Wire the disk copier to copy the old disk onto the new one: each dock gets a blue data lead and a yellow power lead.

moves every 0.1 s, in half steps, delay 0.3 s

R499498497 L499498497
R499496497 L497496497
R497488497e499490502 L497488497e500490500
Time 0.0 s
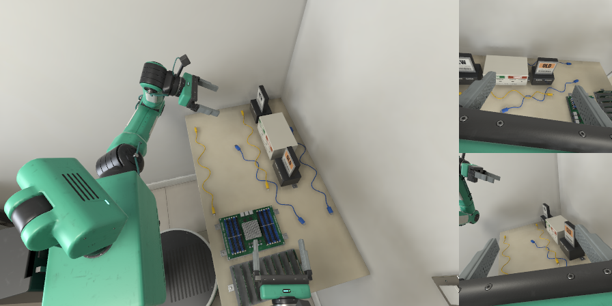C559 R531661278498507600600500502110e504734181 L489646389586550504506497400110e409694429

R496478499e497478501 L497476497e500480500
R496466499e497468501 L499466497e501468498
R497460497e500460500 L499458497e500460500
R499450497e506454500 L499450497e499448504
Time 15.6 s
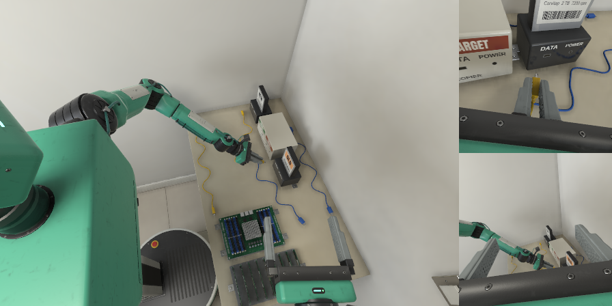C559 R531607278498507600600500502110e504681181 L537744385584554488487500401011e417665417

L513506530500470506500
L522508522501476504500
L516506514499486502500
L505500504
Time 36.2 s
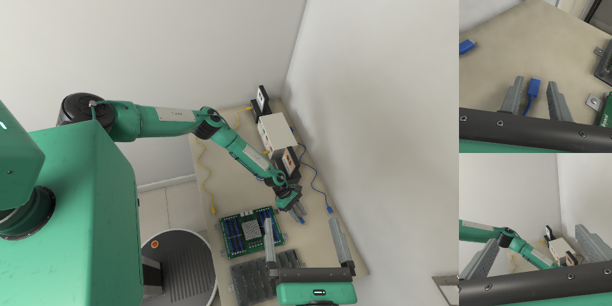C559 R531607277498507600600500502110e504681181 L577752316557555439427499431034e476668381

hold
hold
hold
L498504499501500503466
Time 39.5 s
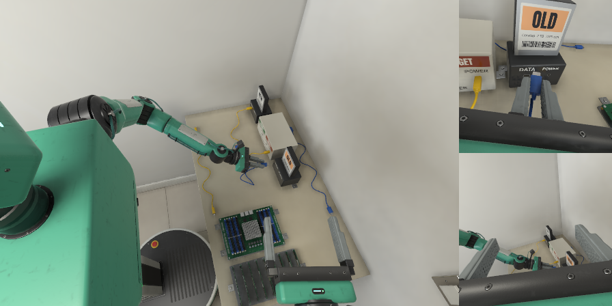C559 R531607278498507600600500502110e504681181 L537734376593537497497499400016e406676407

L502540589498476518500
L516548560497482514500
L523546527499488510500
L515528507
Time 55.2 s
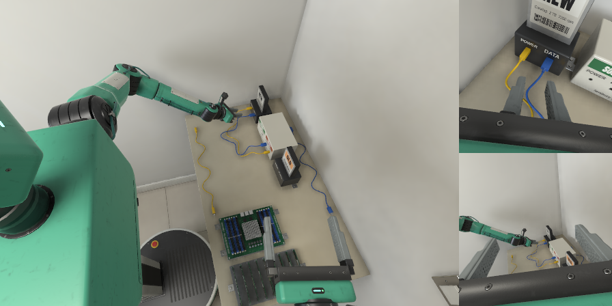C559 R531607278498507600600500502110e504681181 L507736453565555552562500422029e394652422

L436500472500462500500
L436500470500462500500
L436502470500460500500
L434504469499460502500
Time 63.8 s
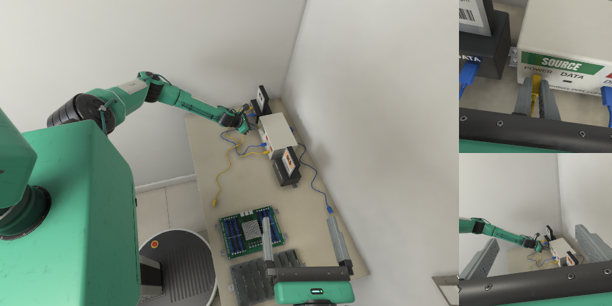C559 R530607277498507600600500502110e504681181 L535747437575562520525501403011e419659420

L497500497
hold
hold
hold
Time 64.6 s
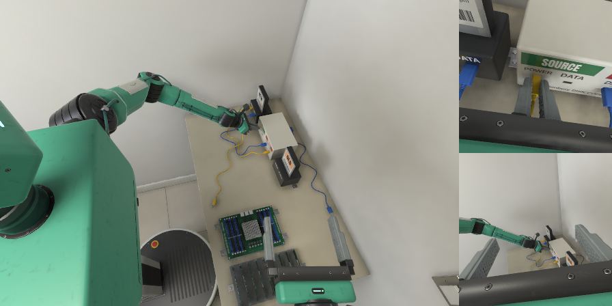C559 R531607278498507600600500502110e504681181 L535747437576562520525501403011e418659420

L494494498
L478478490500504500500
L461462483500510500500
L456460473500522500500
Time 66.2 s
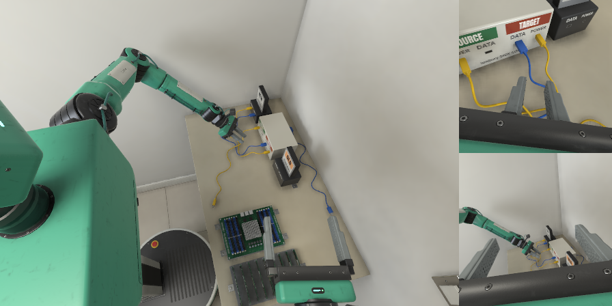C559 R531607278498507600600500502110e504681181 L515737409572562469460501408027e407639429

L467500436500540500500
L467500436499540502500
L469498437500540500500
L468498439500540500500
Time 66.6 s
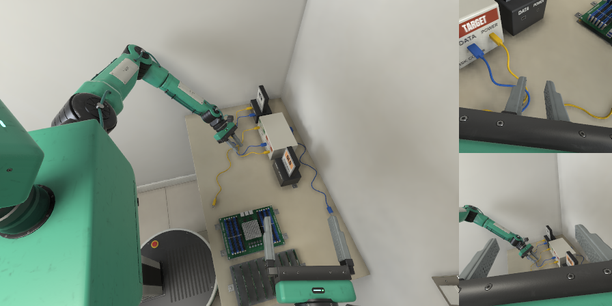C559 R531607278498507600600500502110e504681181 L509737396560562449435501424027e410638430

L466500438500540500500
L466502438500540500500
L465504440502540501500e535506495
L467504440502540501500e538506494
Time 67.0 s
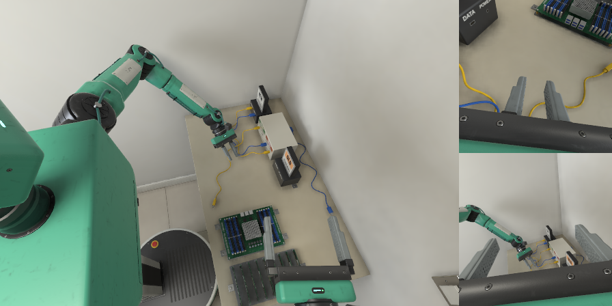C559 R531607278498507600600500502110e504681181 L501738381540562432414500449027e414638430

L467506440500540500500e539510492
L465508442499540502500
L465508442500538500500
L464510444500538500500
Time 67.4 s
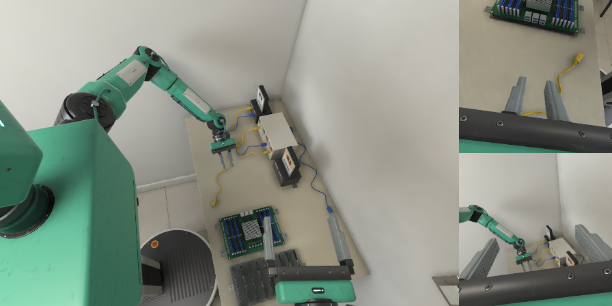C559 R531607278498507600600500502110e504681181 L495738370521562425404500473027e419639429

L466510444500540500500
L467510447502540501500
L468512449502536501500
L479508468500522500500
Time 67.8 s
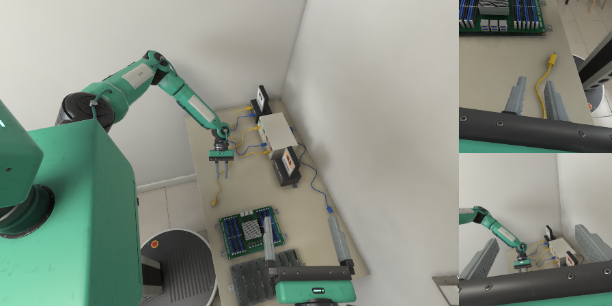C559 R531607278498507600600500502110e504681181 L488741357499562421400500502027e427642427

hold
L498498499500502500500
hold
hold
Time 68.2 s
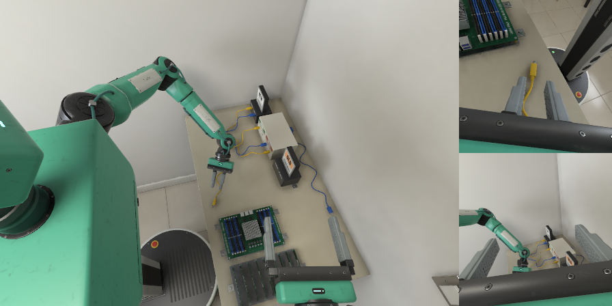C559 R531607278498507600600500502110e504681181 L483743348479562424403500526027e434646424

hold
hold
hold
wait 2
L492510474500498500500
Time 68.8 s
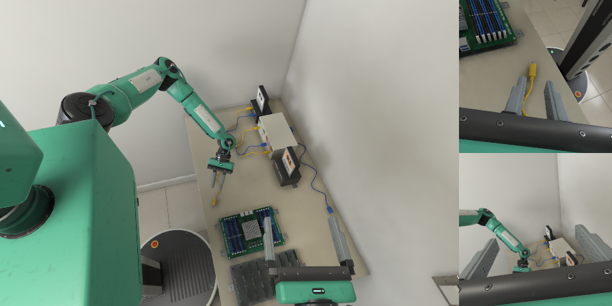C559 R531607278498507600600500502110e504681181 L483743348479562424404500527027e435646424

L487524449500494500500
L488534441500494500500
L491536451500494500500e519528481
L494534466
L494532481
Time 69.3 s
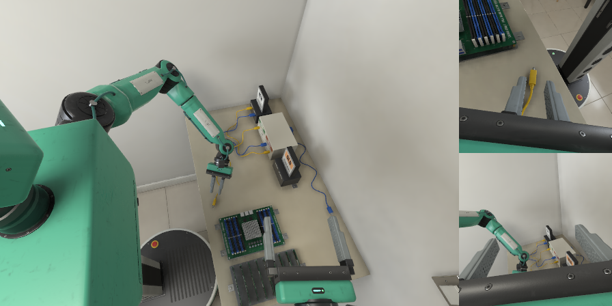C559 R531607278498507600600500502110e504681181 L481747341481561424403500525027e436648422

L495526490
L498520493
L499510497
hold
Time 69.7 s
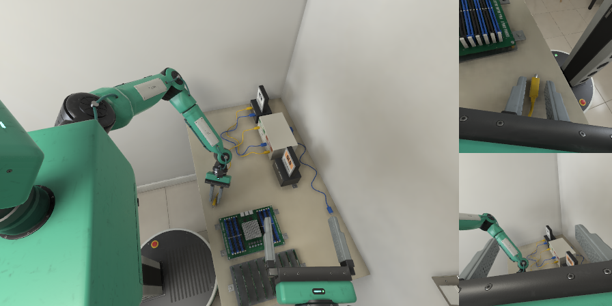C559 R531607278498507600600500502110e504681181 L480754335482561423403500523027e438654419

L498506499503498499500
hold
hold
L498506499501500498473
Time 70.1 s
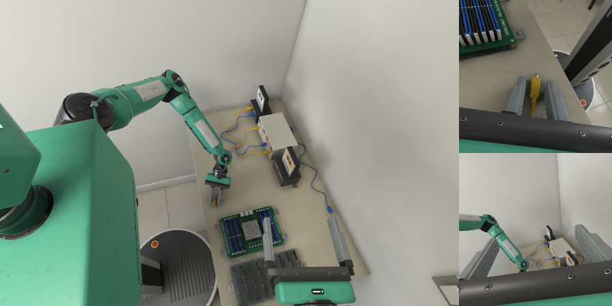C559 R531607277498507600600500502110e504681181 L480755335482561423403499523027e439655418

hold
hold
hold
hold
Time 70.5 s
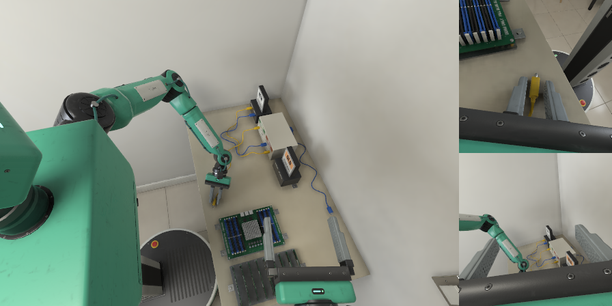C559 R531607277498507600600500502110e504681181 L480755335482561423403499523013e439655418

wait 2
L513488500501492498500
L525470502501484498500
L530462504498474499500
L532464506496466499500
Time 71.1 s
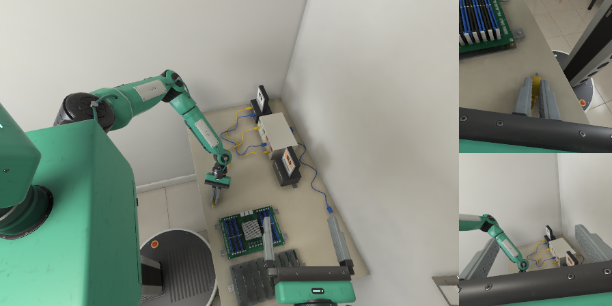C559 R531607278498507600600500502110e504681181 L480755335482561423402499522011e439655418

L535470510496462499500
L540476511496460501500
L545482511496460501500
L546486513498460499500
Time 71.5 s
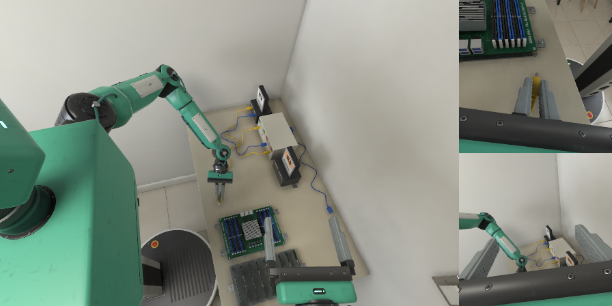C559 R531607277498507600600500502110e504681181 L487748336499560420400500501011e434652421

L546488513498460499500
L544490513498460499500
L546494513499460497500
L546496515499462497500
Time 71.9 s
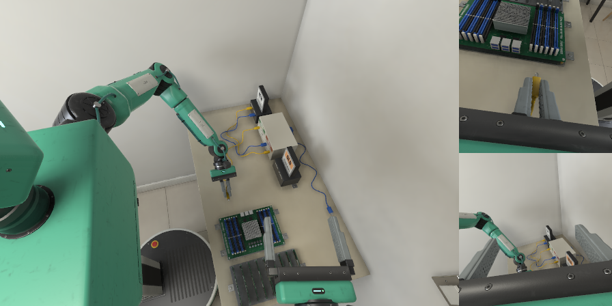C559 R531607278498507600600500502110e504681181 L497745339522559422404499472011e428651423

L546496515498462499500
L546498515498460499500
L545498517500460500500
L545498517501460498500
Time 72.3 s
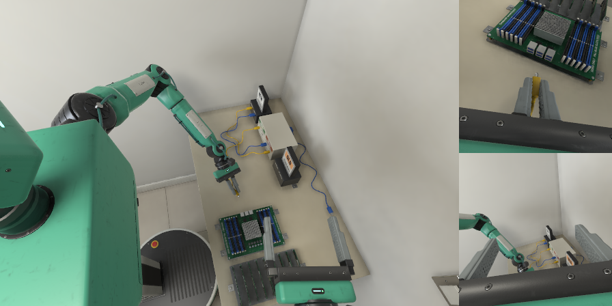C559 R531607278498507600600500502110e504681181 L507744343544558431416500446011e425653423

L545500517501460498500
L542502518500460500500
L542500518500462500500e509520486
L542498518500460500500e512524483
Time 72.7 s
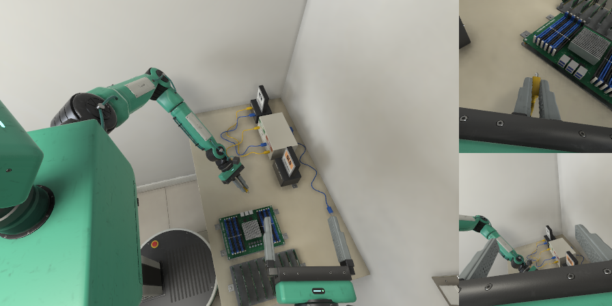C559 R531607278498507600600500502110e504681181 L517744347563557447436500424011e424656421

L542500518501460503500e516524482
L540500520501460503500e522524480
L540500520501460503500
L540500520502460501500
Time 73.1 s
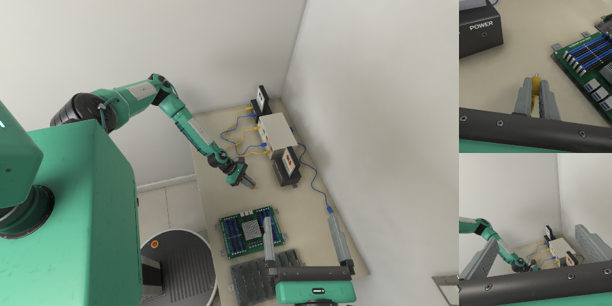C559 R531607278498507600600500502110e504681181 L527745351575558467460499408011e425660418

L540500518499462502500
L538502519499462502500
L538502519501460503500
L536504518501460503500
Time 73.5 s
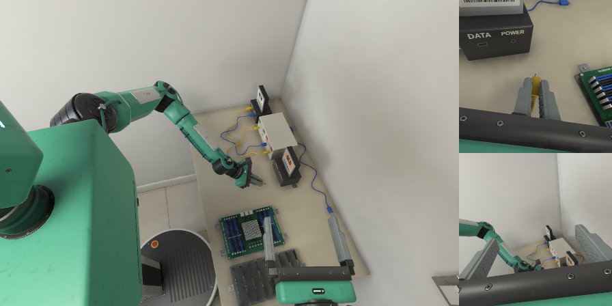C559 R531607278498507600600500502110e504681181 L536745355580559491489500401011e430665414

L539502517499468502500
L537504515499476502500
L525502508499486502500
hold
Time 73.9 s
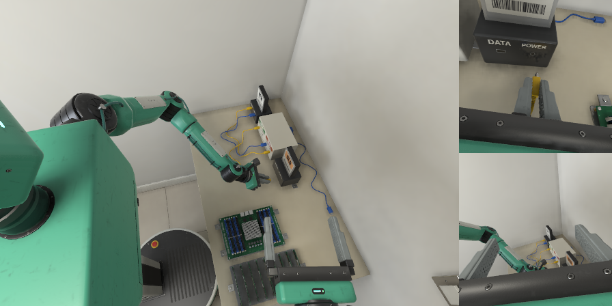C559 R531607277498507600600500502110e504681181 L544746360578561513517500401011e436672407

L497498501
hold
hold
hold
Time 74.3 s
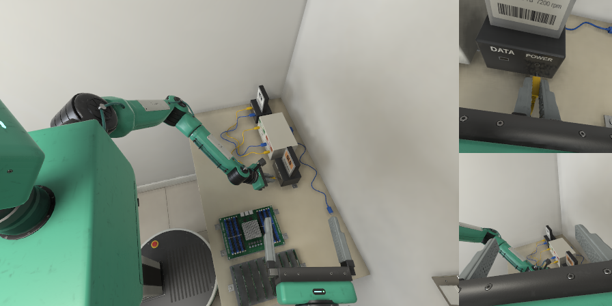C559 R531607277498507600600500502110e504681181 L549747361576562520525500403011e441674403

L498500499
hold
hold
hold
L508498503503500499500
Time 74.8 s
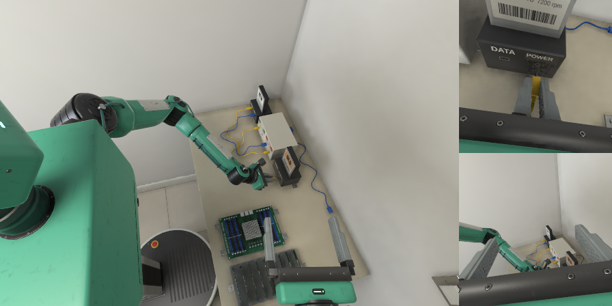C559 R531607277498507600600500502110e504681181 L549747362576561520525500403011e441674403

L515498505
L516498503502500501500
L510498501
L510498501
L509498503
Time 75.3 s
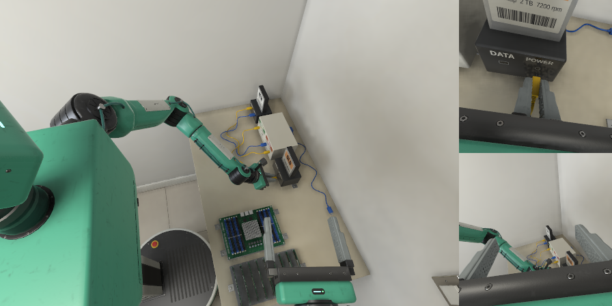C559 R531607277498507600600500502110e504681181 L551747362577561520525501403011e442674403

L511498504
L519498506
L523498506
L523502506
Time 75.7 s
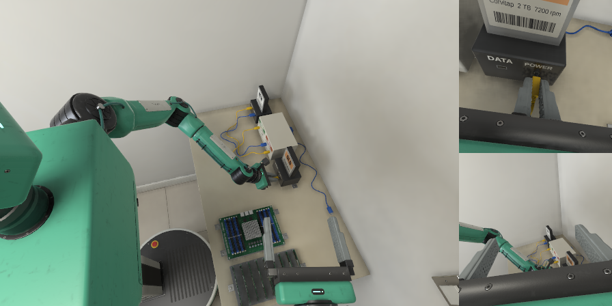C559 R531607277498507600600500502110e504681181 L553747363576561520525501403011e443674402

L521502505
hold
L506502502
L498500499
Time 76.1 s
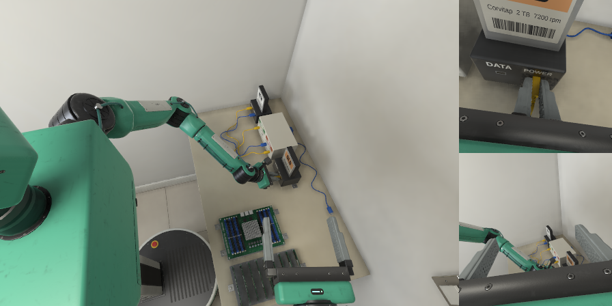C559 R531607277498507600600500502110e504681181 L555747363576562521525501403011e445674401

L496500499
hold
L496500499500500500500
hold
L496500499500500500516
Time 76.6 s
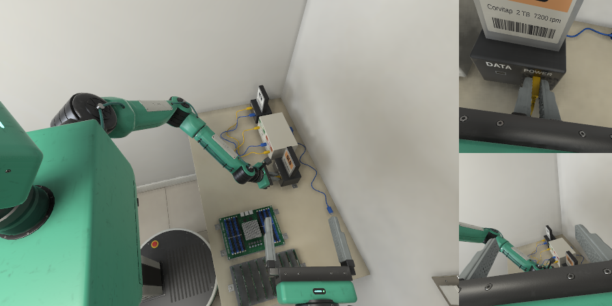C559 R531607278498507600600500502110e504681181 L555747363576561521525501403011e445674402

hold
L498500499
hold
L494494498
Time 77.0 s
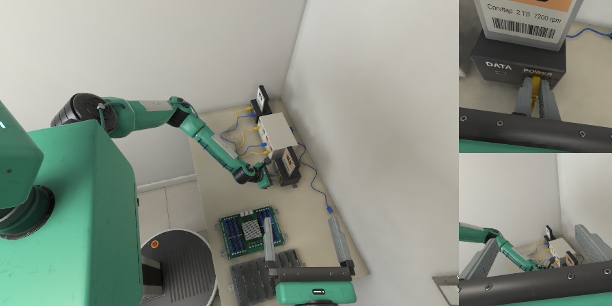C559 R531607277498507600600500502110e504681181 L555747363576561521525501403019e444674402

L477476494
L455456489500502500500
L432442483501504498500
L417434478501506498500
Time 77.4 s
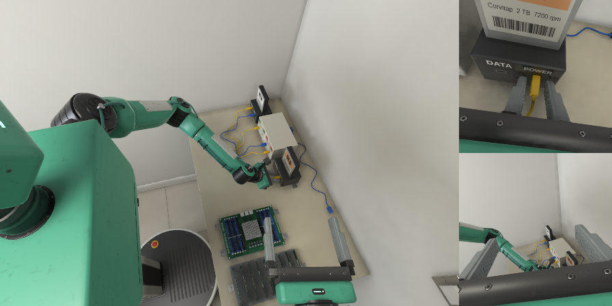C559 R531607277498507600600500502110e504681181 L554746363576561521525501403027e444674402

L412434475499508496500
L408438473499510496500
L406442473501508498500
L406444473501508498500
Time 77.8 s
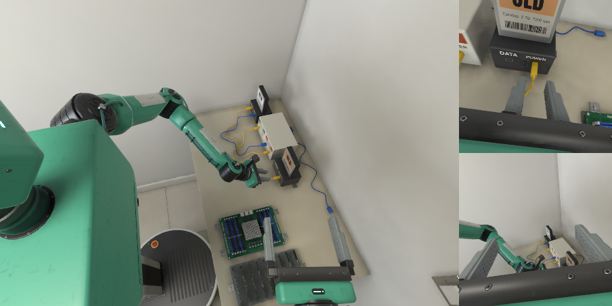C559 R531607277498507600600500502110e504681181 L539734359577561518522501402027e436670409

L408444473499508496500
L405444474499508496500
L406444473501508498500
L415450476501508498500e463468521
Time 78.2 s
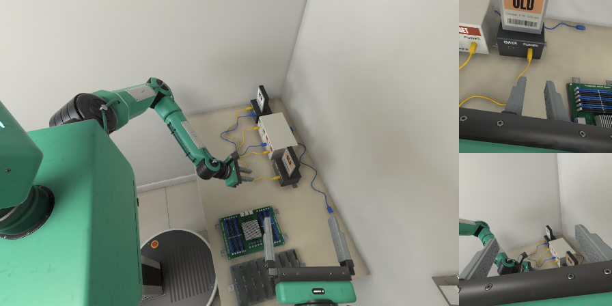C559 R531607277498507600600500502110e504681181 L519721353580559513516501401027e423664416

L448470485
L483490494
hold
hold
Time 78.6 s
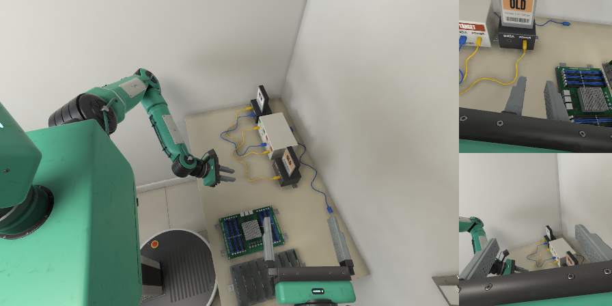C559 R531607277498507600600500502110e504681181 L501710348581558508510500401027e413657421

hold
B500500506
B500501517
B500501529
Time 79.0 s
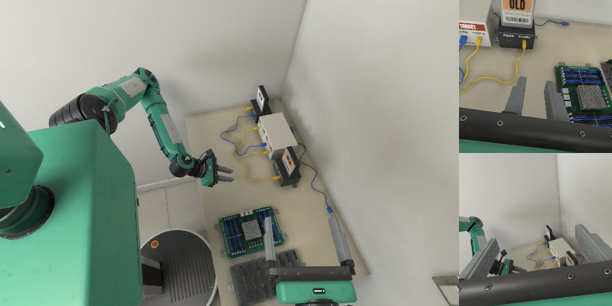C559 R531607278498507600600500502110e504681181 L501710348581558508510500401027e412656422

B500502539
B499502549
B499503559
B499503567
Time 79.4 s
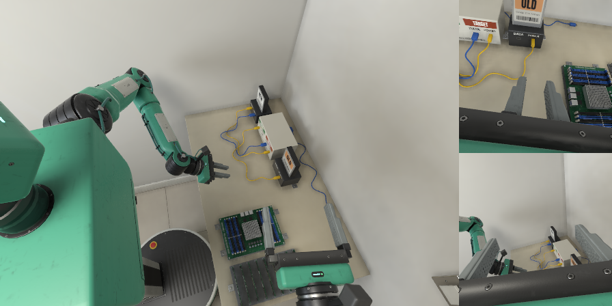C559 R530607285492507599600500508110e508681185 L495710353581558513516500401027e405656422

B499503573
L498498499 B499503577
B499503579
B499503579
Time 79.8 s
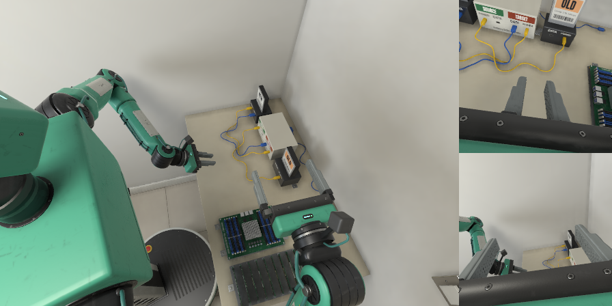C559 R525607308474507596597500526110e520681204 L478710368577558528534500406027e379656420

B499503577
B500503573
B500503567
B499503560
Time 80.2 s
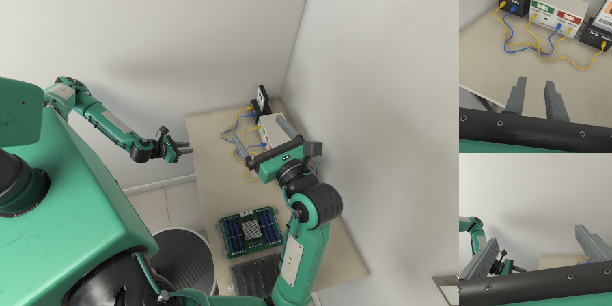C559 R512607334452507587588500548110e532681232 L452710382568558545555500416027e344656409

B499502553
B499502542
B500501531
B500501519
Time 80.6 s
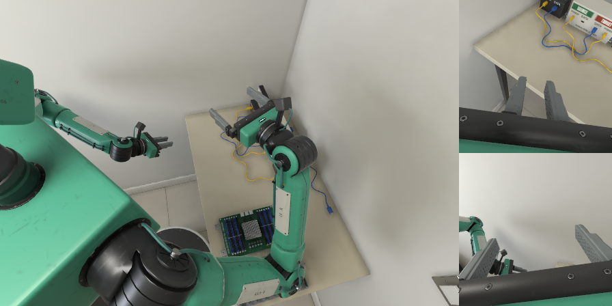C559 R497607354436507577577500564110e536681259 L429710390558558557570500428027e316656394

B501501509
B507508513
B518519529
B527530544
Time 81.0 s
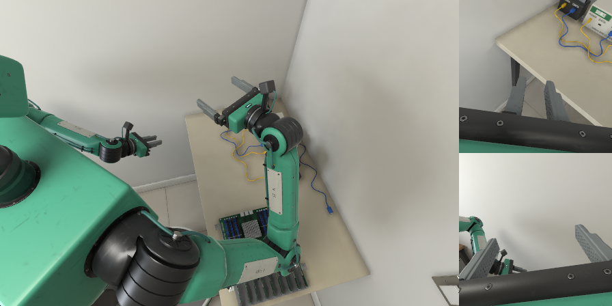C559 R489607361430507571571500570110e536681272 L419710391554558562575500434027e304656385

B531534551
B529533549
B522525538
B511513519
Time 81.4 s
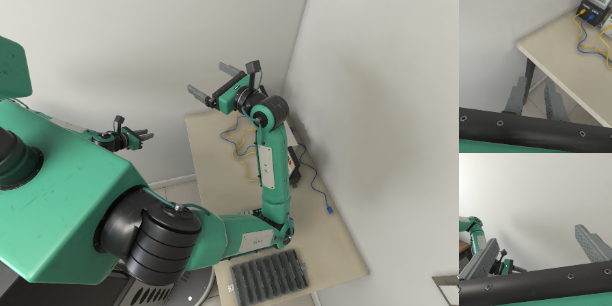C559 R478607379424507564564500577110e533681291 L405710403547558567582500442027e293656386

hold
hold
hold
hold
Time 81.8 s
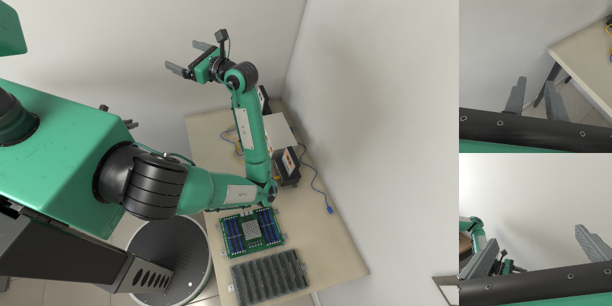C559 R461607398418508557557500582110e526681318 L387711415541558570586499450027e276656386

hold
hold
hold
hold
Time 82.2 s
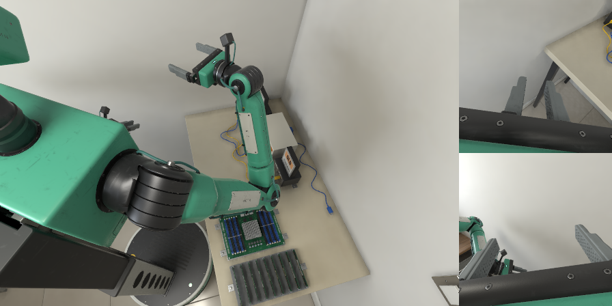C559 R464607397418507557557500582110e526681318 L389710413541558571586500450027e277656386

hold
hold
R497498501
R494494500501498503500
